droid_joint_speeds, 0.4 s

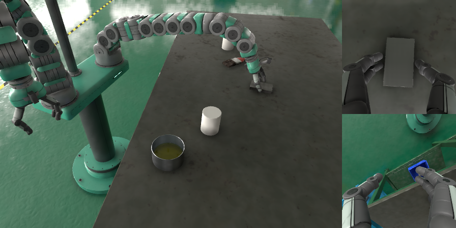R joints 30 2 12 22 -23 29 -107, 379 -529 198, 0 1 -100, 25 97 1, 71, tips 0 -44 145, 12 44 147, -12 44 147. L joints 2 25 0 2 -2 23 91, 971 250 23, 49 5 -87, 5 -100 -3, 70, tips 0 44 145, 12 -43 147, -12 -43 147. Camera 975 -843 707, -32 68 -66, 91 42 0

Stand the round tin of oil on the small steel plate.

[0.00, 0.00, 0.00, 0.00, 0.00, 0.00, 0.00, 0.44, 0.000, 0.000, 0.000, 0.000, 0.000, 0.000, 0.000, 0.000, 0.000, -0.01, -0.08, -0.03, 0.04, 0.04, 0.05, -0.11, 0.65, 0.000, -0.036, 0.000, 0.000, 0.033, 0.000, 0.000, 0.034, -0.001]
